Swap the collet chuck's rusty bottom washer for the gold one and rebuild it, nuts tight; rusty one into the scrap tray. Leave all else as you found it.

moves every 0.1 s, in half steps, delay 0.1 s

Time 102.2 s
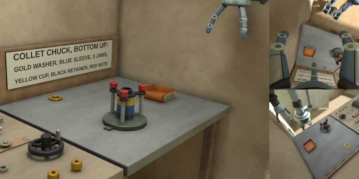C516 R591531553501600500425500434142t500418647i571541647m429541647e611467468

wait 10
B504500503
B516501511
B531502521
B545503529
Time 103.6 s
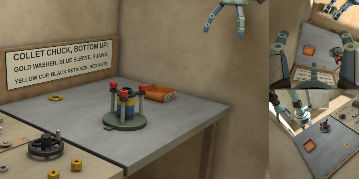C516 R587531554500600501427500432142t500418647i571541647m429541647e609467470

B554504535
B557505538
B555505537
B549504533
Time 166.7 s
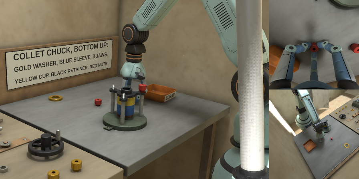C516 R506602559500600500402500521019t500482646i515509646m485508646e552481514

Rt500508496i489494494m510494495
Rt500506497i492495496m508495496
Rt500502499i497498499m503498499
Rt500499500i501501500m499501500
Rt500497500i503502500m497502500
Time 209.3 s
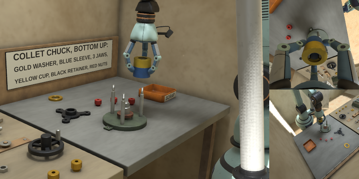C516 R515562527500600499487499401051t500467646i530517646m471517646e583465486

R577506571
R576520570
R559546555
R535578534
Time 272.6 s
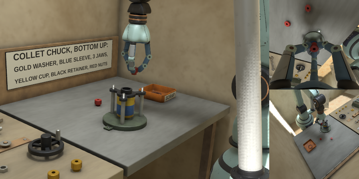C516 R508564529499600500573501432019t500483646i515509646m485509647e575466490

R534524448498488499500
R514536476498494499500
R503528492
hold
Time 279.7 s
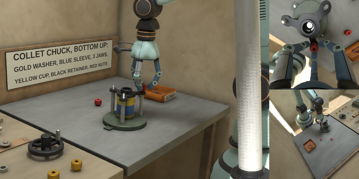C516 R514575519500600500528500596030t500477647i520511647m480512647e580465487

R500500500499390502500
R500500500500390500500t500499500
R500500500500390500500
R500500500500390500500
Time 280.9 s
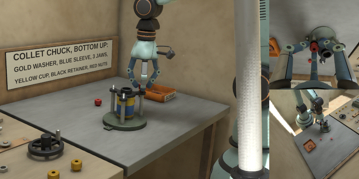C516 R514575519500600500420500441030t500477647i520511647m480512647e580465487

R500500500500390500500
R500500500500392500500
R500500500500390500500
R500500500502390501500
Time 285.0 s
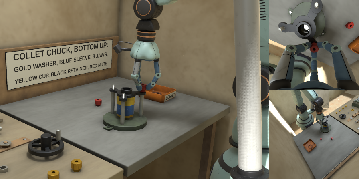C516 R514576519500600500572500570019t500483646i515508646m485509646e580465487

R500500500500610500500
R500500500500610500500
R500500500498600499500
R500500500498562499500
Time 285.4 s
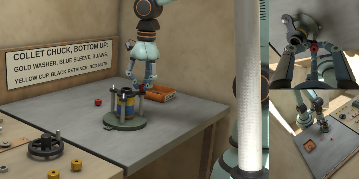C516 R514576519500600500600500495019t500483646i515509646m485509646e579465487

hold
hold
R500498500500500500500
Rt500508497i490495495m509493495
R500500500500496500500t500503499i497498499m503498499
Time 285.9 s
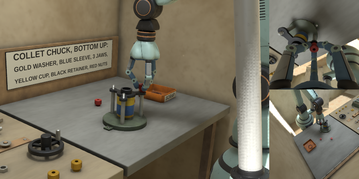C516 R514576519500600500597500478019t500482646i515509646m485509646e579465487

R500498500502486501500t500499500i501501500m499501500
R500498500502450501500t500497500i503502500m497502500
R500500500500412500500t500496500i503502500m497502500
R500500500500394500500i503501500
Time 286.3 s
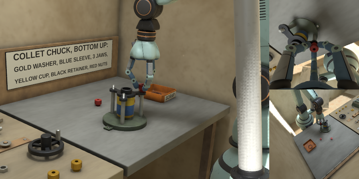C516 R514575519500600500600500495023t500481647i517510647m483510647e580465487

R500500500500390500500
R500500500500390500500t500499500
R500500500500390500500
R500500500500390500500
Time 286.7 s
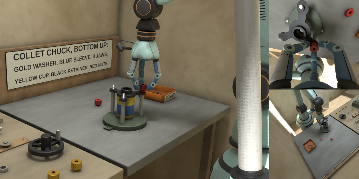C516 R514575519500600500572500569029t500478647i519511647m481511647e579465487

R500500500500390500500
R500500500500390500500m499501500
R500500500500390500500
R500500500500392500500
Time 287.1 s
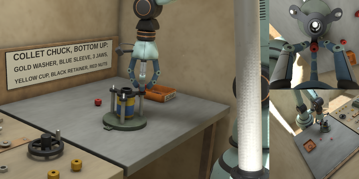C516 R514575519500600500497500600029t500477647i520511647m480511647e579465487

R500500500500388500500
R500500500499390502500
R500500500499390502500
R500500500500392500500
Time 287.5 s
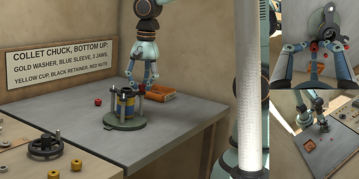C516 R514575519500600500424500565030t500477647i520511647m480512647e580465487

R500500500500390500500
R500500500500390500500
R500500500502390501500
R500500500502388501500
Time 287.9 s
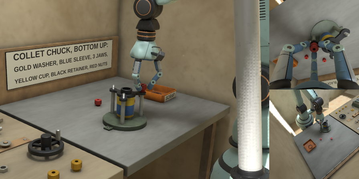C516 R514575519500600500401500489030t500477647i520511647m480512647e580465487

R500500500500390500500
R500500500500392500500
R500500500500390500500
R500500500500388500500
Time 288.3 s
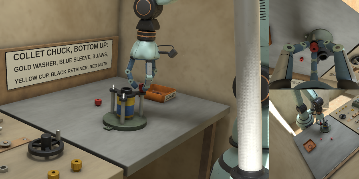C516 R514575519500600500441500419030t500477647i520511647m480512647e580465487

R500500500500390500500
R500500500502392501500
R500500500502392501500
R500500500500390500500
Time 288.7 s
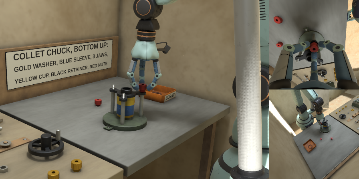C516 R514575519500600500530500404030t500477647i520511647m480512647e580465487

R500500500500396500500
R500500500500434500500
R500500500
hold
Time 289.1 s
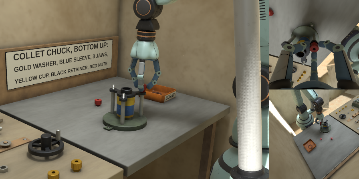C516 R514575519500600500578500437030t500477647i520511647m480512647e579465487

hold
R500500500500502500500t500505500i496498500m505497500
R500500500500506500500
R500500500500516500500t500505500i496498500m505497500
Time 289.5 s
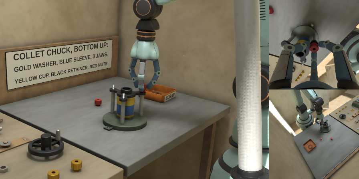C516 R514575519500600500578500437026t500480647i518510647m481511647e579465487

R500500500500532500500t500501500i495497500m505497500
R500500500500564500500t500502499i497499499m503498499
R500500500500592500500t500507497i492496496m508495496
R500500500500604500500t500511495i487494493m512492493
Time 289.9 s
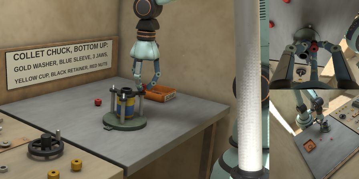C516 R514575519500600500550500414022t500481647i517509647m484510648e579465487

R500500500500608500500t500512495i486493492m514491492
R500500500500608500500
R500500500500608500500t500511495
R500500500500608500500m513491492
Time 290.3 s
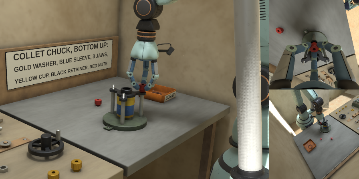C516 R514576519500600500462500407019t500483647i516508646m485509647e580465487

R500500500498606499500
R500500500498608499500
R500500500500608500500
R500500500500608500500
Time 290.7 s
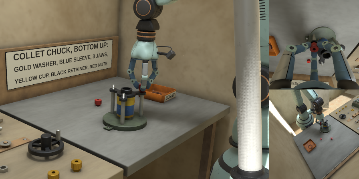C516 R514576519500600500407500464019t500482647i516508646m485509647e579465487

R500500500500606500500
R500500500500608500500
R500500500500608500500
R500500500498608499500
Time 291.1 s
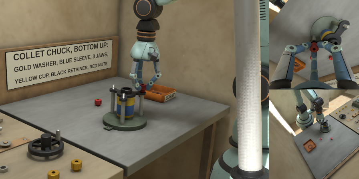C516 R514576519500600500406500533019t500482647i516508646m485509647e580465487

R500500500500608500500
R500500500500608500500
R500500500500608500500
R500500500500608500500
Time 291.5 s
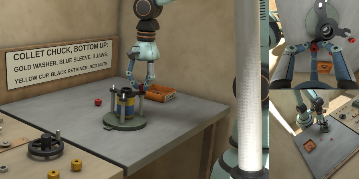C516 R514576519500600500459500591019t500483646i516508646m485509646e579465487

R500500500500608500500
R500500500500608500500
R500500500500608500500
R500500500500608500500
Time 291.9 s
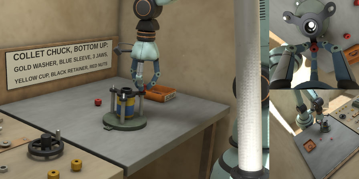C516 R514576519500600500548500588019t500483647i516508646m485509646e579465487

R500500500500608500500
R500500500500608500500
R500500500500608500500
R500500500500606500500
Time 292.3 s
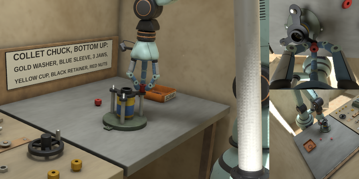C516 R514576519500600500594500535019t500483647i515508646m485509646e579465487

R500500500500600500500
R500500500501562498500
R500500500501522498500
R500500500500504500500
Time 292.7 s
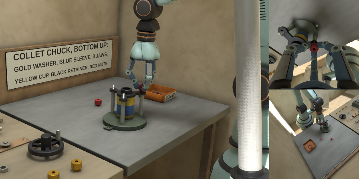C516 R514576519500600500598500478019t500483646i516508646m485509646e579465487

Rm512490493
Rt500508496i490495495m509493495
R500500500500496500500t500503499i496498499m503498499
R500500500500486500500t500499500i501500500m499501500
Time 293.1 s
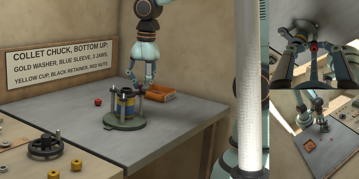C516 R514576519500600500598500479020t500482646i516509646m484509647e579465487

R500500500500452500500t500497500i503501500m498502500
R500500500500416500500t500496500i504502500m497502500
R500500500500400500500
R500500500500398500500t500498500i502501500m498502500
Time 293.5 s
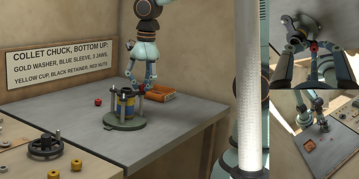C516 R514576519500600500595500532027t500478647i519511647m482511647e579465487

R500500500500396500500t500499500
R500500500500396500500
R500500500500396500500m499500500
R500500500500398500500
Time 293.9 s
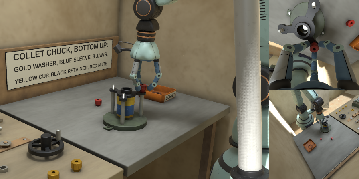C516 R514576519500600500553500585030t500477647i520511647m481512647e579465487

R500500500500398500500
R499500502500396500500
R499500502500398500500
R500500500500398500500
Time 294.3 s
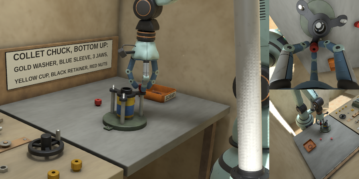C516 R514576519500600500478500597030t500477647i520511647m480512647e579465487

R500500500500398500500
R500500500500396500500
R500500500500396500500
R500500500500396500500
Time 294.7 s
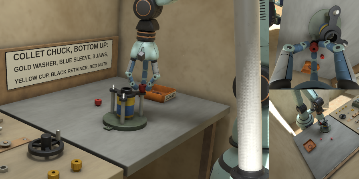C516 R514576519500600500415500553030t500477647i520511647m480512647e579465487

R500500500500398500500
R500500500500398500500i500501500
R500500500500396500500
R500500500500396500500
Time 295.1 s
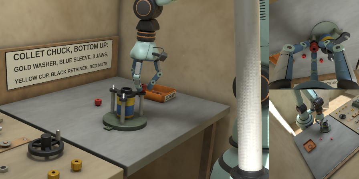C516 R514576519500600500402500479030t500477647i520511647m480512647e579465487

R500500500500396500500
R500500500500396500500
R500500500500396500500
R500500500500404500500
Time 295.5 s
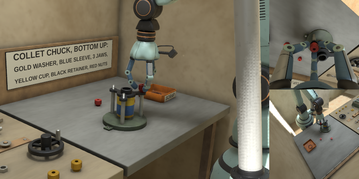C516 R514576519500600500455500411030t500477647i520512647m480512647e579465487

R500500500500440500500
hold
hold
hold
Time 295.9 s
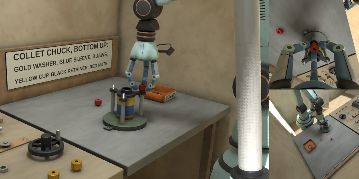C516 R514576519500600500480500402030t500477647i520512647m480512647e579465487

R500500500500502500500t500505500i496497500m505497500
R500500500500506500500
R500500500500516500500t500505500i496497500m505497500
R500500500500530500500t500505500i496497500m505497500
R500500500500556500500t500506498i493496497m507496497
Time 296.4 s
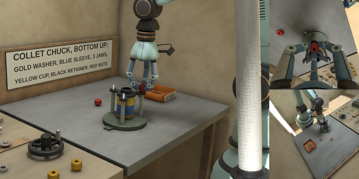C516 R514576519500600500474500403023t500481647i517510647m483510647e579465487

R500500500500578500500t500515492i481490489m519489488
R501500498500588500500t500523486i471485479m528483478
R501500498500590500500t500525485i469484477m530482476
R500498500500590500500i470484478m529482477
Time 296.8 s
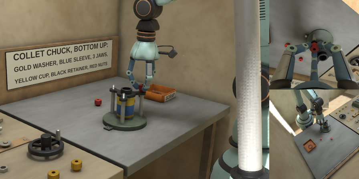C516 R514576519500600500429500430018t500483646i516508646m486509647e579465487

R500498500500588500500
R500498500500590500500
R500498500500590500500
R498498499500590500500
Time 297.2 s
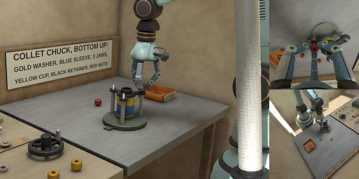C516 R514576519500600500401500490018t500484646i515508646m486509646e579465487

R498498499500588500500
R500498500499574502500
R500498500499562502500
R500498500500556500500
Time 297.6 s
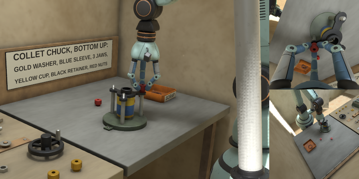C516 R514576519500600500414500550018t500483646i515508646m486509646e579465487

R498498499498554499500
R498498499500554500500
R500498500500554500500
R500498500500556500500
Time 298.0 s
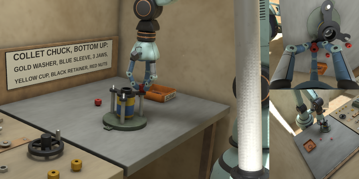C516 R514576519500600500441500581018t500483646i515508646m486509646e579465487

R499498502500556500500
R500498500500554500500
R500498500500554500500
R499498502500554500500
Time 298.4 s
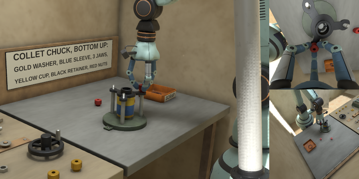C516 R514576519500600500484500599018t500484646i515508646m486509646e579465487

R499498502500554500500i470485479m528481478
R499498502500556500500
R499498502500556500500
R500498500500554500500
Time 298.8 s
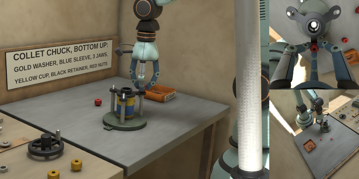C516 R514576519500600500520500598018t500483646i515508646m486508646e579465487

R500498500500554500500
R499498502500556500500i468488478m526479478
R499498502500552500500
R500498500500540500500i467492479m524474478
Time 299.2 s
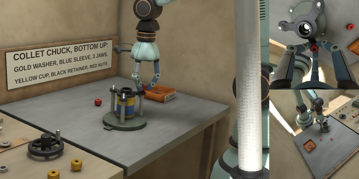C516 R514576519500600500562500579018t500484646i517504646m488513646e579465487

R500498500500526500500
R501498503500520500500i465495479m523473477
R501498503502518501500
R500498500502518501500t501524486i465496479m522472478
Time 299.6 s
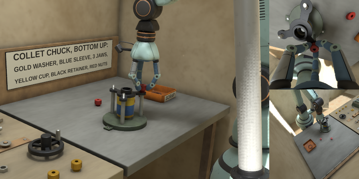C516 R514576519500600499575500566018t500484646i517503646m489513646e579465487

R500500500500496500500t501524486i465497479m521471478
R501500503498490499500t501523486m521470478
Rt501523486i464498479m521469477
hold
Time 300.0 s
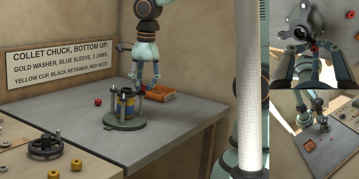C516 R514576519500600499576500565018t500484646i517504646m488512646e579465487

R500500500
R500500500t501517491i474494485m520479484
Rt500505498i492499497m505493497
Rt500499500i501500500m499501500
Rt500497500i502502500m497502500
Rt500495500i504503500m494502500
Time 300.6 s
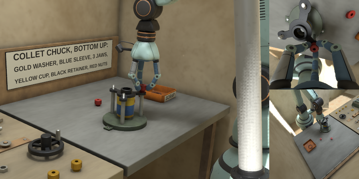C516 R514576519500600499576500565022t500482647i519505646m487513646e579465487

Rt500491500i506508500m490502500
Rm491501500
Rt500495500i503506500m494500500
Rt500499500
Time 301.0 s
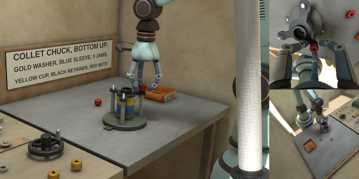C516 R514576519500600499576500565037t500473647i524512646m478515646e579465487

hold
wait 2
R500494500
R500472500500498500500
R499456509500490500500
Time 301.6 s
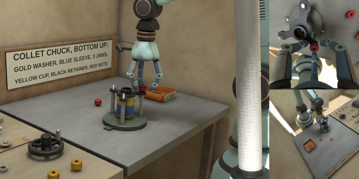C516 R514574519500600499576500565039t500473647i524513646m477514646e580465487

R494456530500462500500
R488470552500434500500
R487486569500414500500
R486496573502406501500
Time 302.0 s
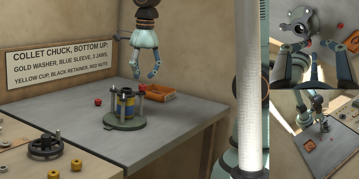C516 R512567527500600499549501587039t500473647i524513646m477514646e580465487

R485500575502402501500
R485500575502402501500
R486502573502402501500
R486506573502402501500
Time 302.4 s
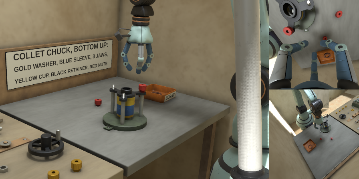C516 R509567545500600499468501595039t500473647i524513646m477514646e570468495

R487518569502402501500
R489536558502402501500
R493554539502402501500
R495568521503402499500
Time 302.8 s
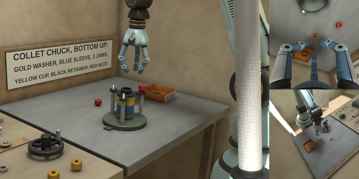C516 R506573557500600499418500557039t500473647i524513646m477514646e564472502

R499572509503404499500
R500572500502410501500
R501568498500436500500
R500556500500466500500
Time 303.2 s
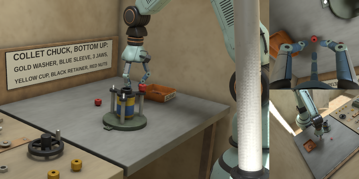C516 R506588559500600500400500492039t500473647i524513646m477514646e558476508

R500532500502486501500
hold
R501498498500500500500
hold
